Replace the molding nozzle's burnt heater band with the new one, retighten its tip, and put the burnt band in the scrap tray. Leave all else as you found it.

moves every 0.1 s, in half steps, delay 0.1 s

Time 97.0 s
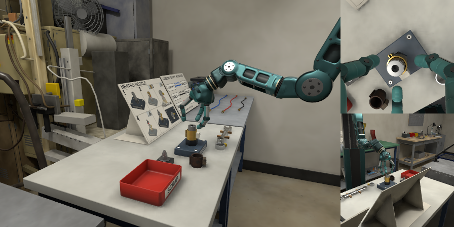C513 R525558465473594521596526505062t500461652i534519653m466519652e609518412

R577520515517470500500
R571532513508470491500
R561536513498472482500
R548538511491474474500
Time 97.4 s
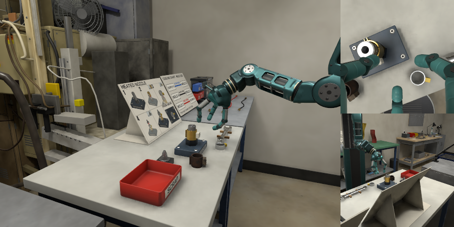C513 R541561467468591526593525529062t500461652i534520653m466520652e618520408

R536538511486478471500
R530536509484480470500
R524536507483482471500
R518536505480484472500
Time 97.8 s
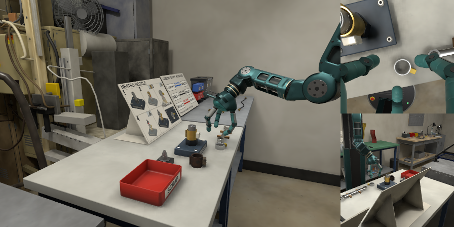C513 R550569469483598513590510543062t500461652i534520653m466520652e615518416

R515534506482486473500
R508520503488490482500
hold
hold
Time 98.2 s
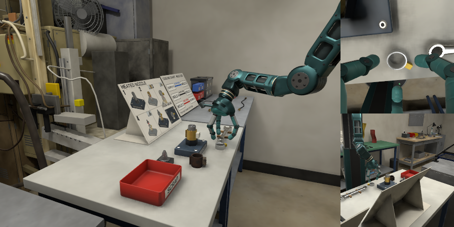C513 R553576470500600501585500552062t500461652i534520653m466520652e608514425

hold
hold
R500518500499502502500
R499538502
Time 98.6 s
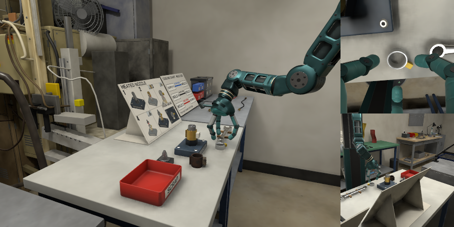C513 R554576470500600500585500552062t500461652i534520653m466520652e607514426

R499544502500502500500
R500538500
R500530500
R500522500
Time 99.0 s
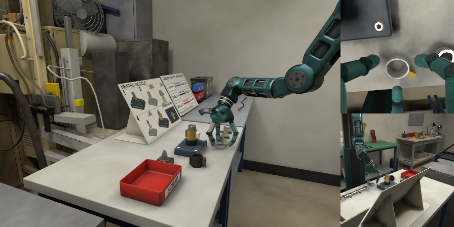C513 R553584470500600500586500551062t500461652i534520653m466520652e607513427

hold
hold
hold
hold
Rt500505500i495497500m504498500
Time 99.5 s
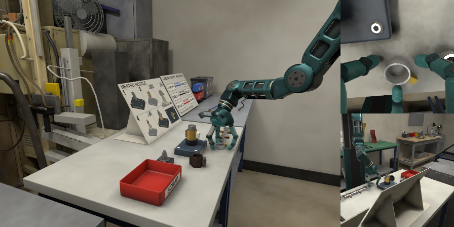C513 R553587470500600500586500551062t500461652i534520653m466520652e606513427

hold
Rt500505500i495497500m504498500
Rt500505500i495497500m504498500
Rt500505500i495497500m504498500
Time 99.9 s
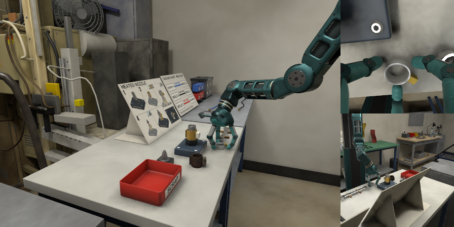C513 R553587470500600500586500551051t500466652i529517653m470517652e606513427

Rt500505500i495497500m504498500
Rt500505500i495497500m504498500
Rt500505500i495497500m504498500
Rt500505500i495497499m504498500
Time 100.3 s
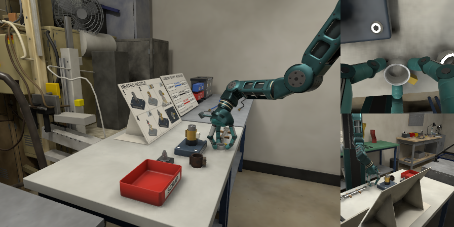C513 R553587470500600500586500551039t500472652i523513653m474515652e606513427

Rt500502499m502499499
Rt500506497i490494495m508495496
Rt500511495i484491492m515492493
Rt500513495i483490491m516491493
hold
Ri484491492
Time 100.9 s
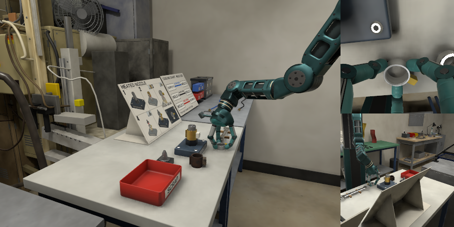C513 R553587470500600500586500551035t500474652i521512652m476514652e606513427

Rt500508497i489494495m510494496
R500500500
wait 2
R500490500502498501500
R498474499502496504500
R491456496506490509500
R481440496511480512500
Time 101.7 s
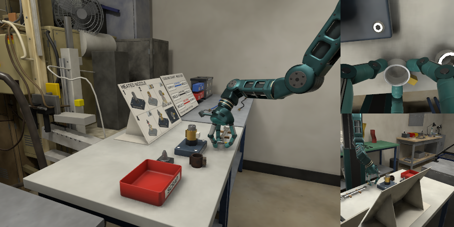C513 R553584470498600501585501552036t500474652i521512652m476514652e607513426

R468430493514472515500
R457424492515470513500t500510496i487493494m512493495
R445426489510466507500t500511496i485492494m514492495
R432428489506464499500t500512495i484491492m515491493
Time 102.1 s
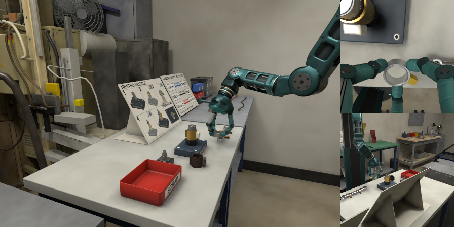C513 R547570469487599509574503567036t500474652i521512652m476514652e608515423

R424436491498466492500t500510496i486492494m513492495
R422448490493468485500t500508497i489494495m510494496
R428470492488470482500
R437494493487476484500m510493496
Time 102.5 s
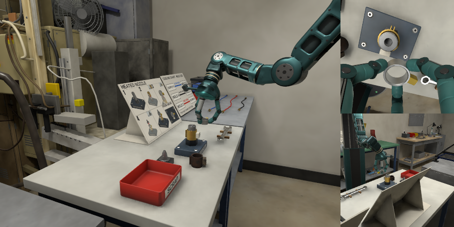C513 R531556466490599507555500584036t500474652i521512652m476514652e594506431

R453504494489482488500t500510496i487492494m513492495
R476504496495490494500t500512496i485491493m514491494
Rt500512495i484491492m515491493
Rt500510496i487493494m512492495
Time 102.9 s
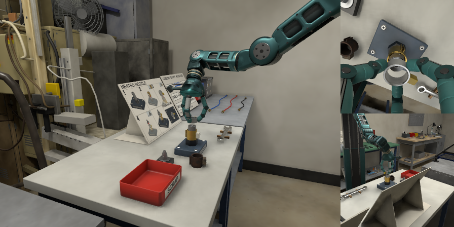C513 R521556464500600499543501590035t500474652i521512652m476514652e579491438

Rt500508497i489494495m510493496
hold
hold
R498508499501500498500
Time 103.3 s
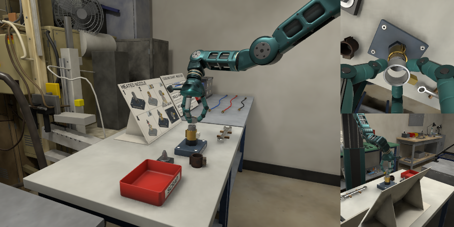C513 R522556464499600499543501590036t500474652i521512652m476514652e579491438

R498516499502500497500
R498524499
R500528500
R503528499
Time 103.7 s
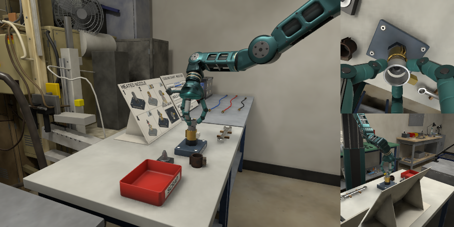C513 R521559464501600500543500590036t500474652i521512652m476514652e578490438

R500524500
R500516500
hold
Rt500509497m511493496
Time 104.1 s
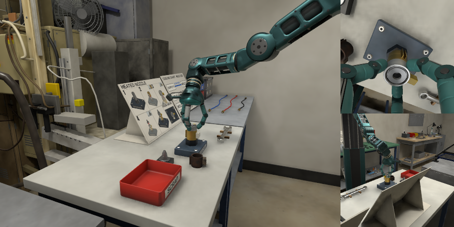C513 R521564464501600500543500590036t500474652i521512652m476514652e577488439

Ri488493495m511493495
Rt500507497i490494496m509494496
Rt500503499i495497499m504497499
Rt500499500i501500500m500500501
Rm499500500
Rt500499500i501501500m499501500
Rt500498500i502501500m498501500
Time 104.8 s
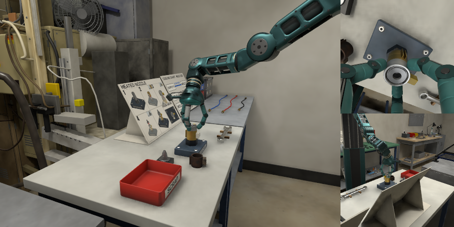C513 R521564464500600500543500590039t500473652i523513652m475515652e577489439

Rt500496500i503502500m497502500
Rt500494500i507504500m495503500
Rm497502500
Rt500497500
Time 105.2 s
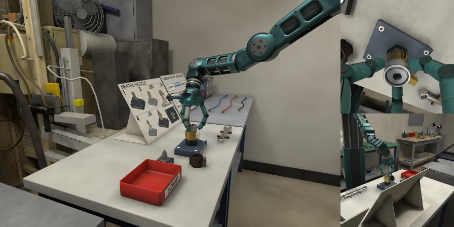C513 R521564464501600500543500590047t500468652i526515653m472516652e577489439

hold
hold
R500484500i499499500m501500500
R498468499502500501500t500506500i495497500m504498500
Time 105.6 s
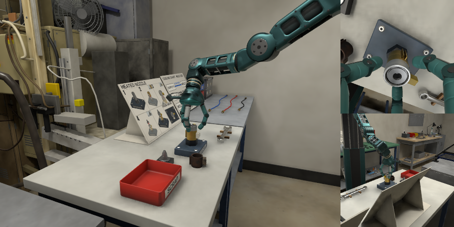C513 R521564464501600500543500590053t500466652i530518653m470517652e577489439

R489456488504506508500t500509500
R478452472505512513500t500504500i495497500m504498500
R466456454506518519500t500504500i495497500m504498500
R453464438507522522500m504498500
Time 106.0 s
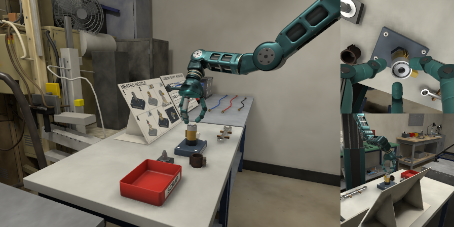C513 R518554461494600503548500588041t500472652i525514653m474515652e581496434

R442472429504524515500t500502500i498499499m502499499
R437476425500526507500t500506498i492496497m508496497
R435484426493526495500t500501500i498499500m501499500
R437492430489526488500t500504499i493496498m506496498
